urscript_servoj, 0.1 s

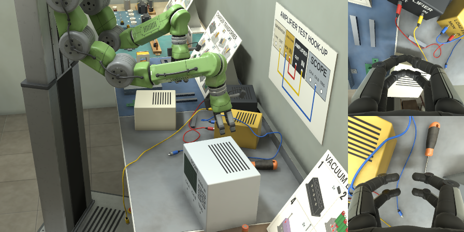R joints -8 7 37 59 145 109 -138, 601 -119 108, 22 4 -97, 35 -93 4, 23, tips 18 -20 130, 18 20 130, -18 20 130, -18 -20 131. L joints -4 -29 42 108 126 151 -113, 374 140 156, 9 -15 -98, 52 -84 18, 0, tips 18 6 142, 18 -4 143, -18 -4 142, -18 5 142. Torso joints 797. Base. Camera 806 -1637 1014, -22 84 -49, 97 25 0
servoj([-0.1473, 0.1217, 0.6414, 1.0381, 2.5302, 1.9111, -2.4046]) # right
rq_move(208) # right
set_thumb([0.018, -0.020, 0.130]) # right
set_index([0.018, 0.020, 0.130]) # right
set_middle([-0.018, 0.020, 0.130]) # right
set_ring([-0.018, -0.020, 0.131]) # right
servoj([-0.0737, -0.5124, 0.7249, 1.8912, 2.2009, 2.6424, -1.9673]) # left
rq_move(255) # left
set_thumb([0.018, 0.006, 0.142]) # left
set_index([0.018, -0.004, 0.143]) # left
set_middle([-0.018, -0.004, 0.142]) # left
set_ring([-0.018, 0.005, 0.142]) # left
set_torso([0.797])
set_base([0.000, 0.000, 0.0000])

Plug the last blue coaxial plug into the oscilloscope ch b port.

servoj([-0.1596, 0.0103, 0.7439, 1.0481, 2.4296, 2.0920, -2.6301]) # right
rq_move(207) # right
set_ring([-0.018, -0.019, 0.131]) # right
servoj([-0.0743, -0.5129, 0.7246, 1.8924, 2.2008, 2.6418, -1.9664]) # left
set_thumb([0.018, 0.002, 0.140]) # left
set_index([0.018, 0.004, 0.139]) # left
set_middle([-0.018, 0.003, 0.139]) # left
set_ring([-0.018, -0.001, 0.139]) # left
